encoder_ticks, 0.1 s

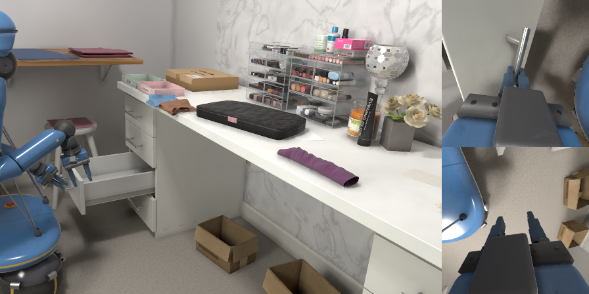R joints -21 -20 134 -5 -101 -69, 332 -136 458, 23 0 -97, 97 -1 23, 50. L joints -18 -38 103 -32 -25 -48, 318 193 305, 71 1 -70, -70 0 -71, 12. Torso joints 272. Base. Camera 0 -1637 1126, 52 79 -32, 85 -53 6
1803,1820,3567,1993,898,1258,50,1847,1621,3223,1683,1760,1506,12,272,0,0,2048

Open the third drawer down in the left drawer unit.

1803,1820,3568,1993,898,1259,50,1842,1615,3225,1681,1759,1513,0,272,0,0,2048
